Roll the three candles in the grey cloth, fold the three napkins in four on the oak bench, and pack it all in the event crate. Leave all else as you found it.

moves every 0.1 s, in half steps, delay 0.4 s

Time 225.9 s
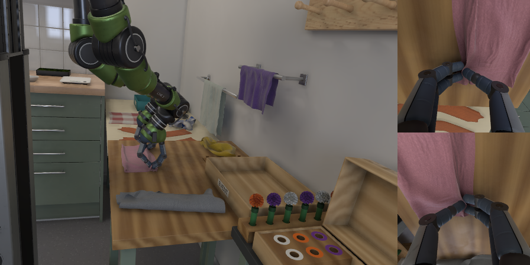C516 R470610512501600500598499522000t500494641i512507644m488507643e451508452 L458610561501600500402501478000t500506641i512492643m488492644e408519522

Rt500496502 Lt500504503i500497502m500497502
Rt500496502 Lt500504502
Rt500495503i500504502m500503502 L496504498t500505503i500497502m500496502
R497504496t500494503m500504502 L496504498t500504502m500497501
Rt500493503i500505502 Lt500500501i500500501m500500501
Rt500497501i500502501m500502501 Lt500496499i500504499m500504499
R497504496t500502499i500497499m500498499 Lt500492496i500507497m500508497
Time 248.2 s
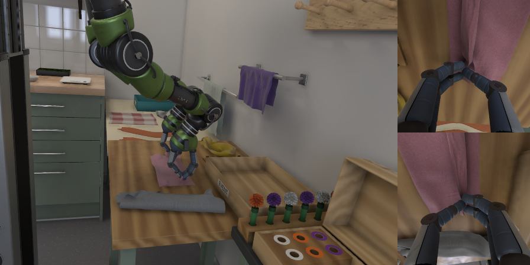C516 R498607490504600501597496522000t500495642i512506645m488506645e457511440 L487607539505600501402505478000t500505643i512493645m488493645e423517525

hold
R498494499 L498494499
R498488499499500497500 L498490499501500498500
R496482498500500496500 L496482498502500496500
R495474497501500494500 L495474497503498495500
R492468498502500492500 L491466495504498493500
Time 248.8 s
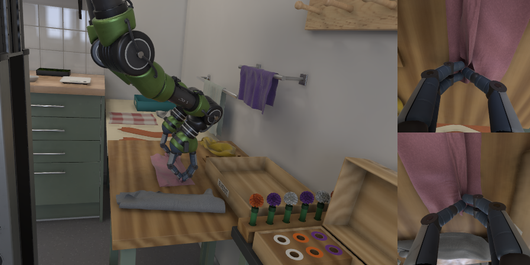C516 R498608490503600501598496522000t500495642i512506645m488506645e458510440 L487608539504600500402504478000t500505643i512493645m488493645e424517525

R490462497501500489500 L489462494503500490500
R486458497502500488500 L483460493504500488500
R479456493503500486500 L479456493504500484500t500489495
R470454493504500484500 L470454493505500482500
R460454490503500481500 L462454491504500480500
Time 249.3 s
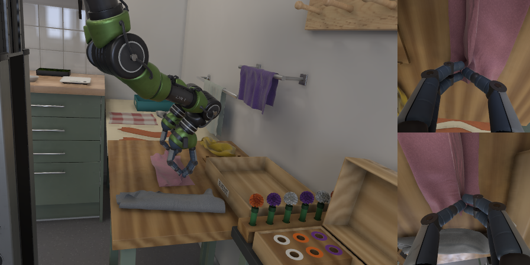C516 R497604490507600502597493522000t500495642i512506645m488506645e454513437 L486604538506600502403507478000t500505643i512493645m488493645e420518524

R454458489503500481500 L454458489503500481500
R450464487504500484500 L450464487504500484500
R449474486504500488500 L448472488504500488500
R446482487503500490500 L446480487502500492500
R441488487 L441488487501500494500
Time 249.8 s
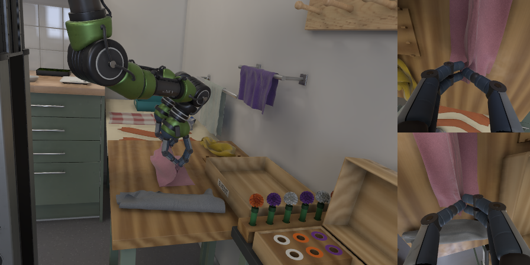C516 R493595489518598504596482522000t500495642i512506645m488506645e443517428 L481595537518598505404518478000t500505643i512492645m488493645e405519521

R438490485500500496500 L438492485
R436494484 L438494485
R438500485 L438498485
R441508487501500503500 L442508485499500502500
R448518488499500506500 L446518487499500506500
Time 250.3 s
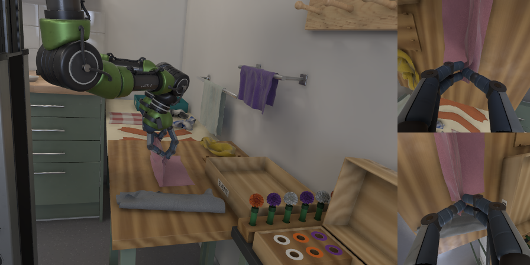C516 R482589486527596506594472521000t500495642i512506645m488506644e433519417 L470589535527596506406527479000t500505643i512492646m488493645e388517517

R452526488499500511500 L452526488498500508500
R457530488498500512500 L456530490499500511500
R462530491498500512500 L462532491498500512500
R466530491498500512500 L465530493498500512500
R474526493498500512500 L473526495496500512500
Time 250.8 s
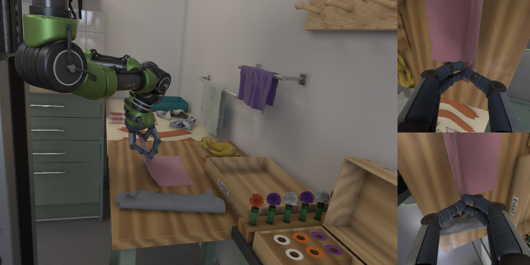C516 R468590483527596506594472521000t500495642i512506645m488506644e428519410 L457590532526596506406527479000t500505643i512492646m488493645e377514515

R480522496499500511500 L478522495496500512500
R486518497498500508500 L487518495497500510500
R490514497499500506500 L490514497
L495506497500500504500
L498502499
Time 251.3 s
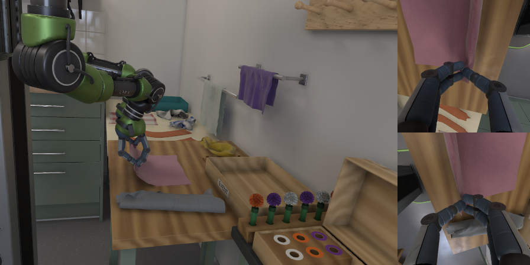C516 R460596481518598504596482522000t500495642i512506645m488506645e428519409 L449596530518598505404519478000t500505643i512492646m488493645e375513515

R498500499 L498500499
hold
hold
hold
R500506500499498502500 L500504500
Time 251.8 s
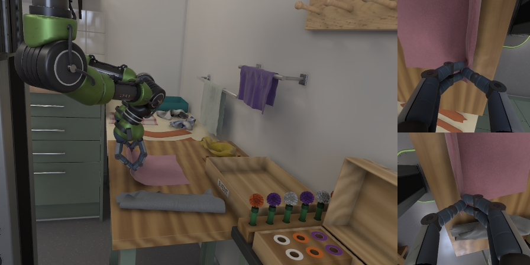C516 R458599481514599503597486522000t500495642i512506645m488506645e428519410 L447599529513599503403513478000t500505643i512492646m488493645e377514515

R500512500 L500512500500498500500
R502518501498496504500 L500518500499498502500
R504522502500496504500 L500522500499496502500
R505524503500496504500 L502524501498496504500
R508522502498496504500 L501522503
R510514503 L504514502499498502500
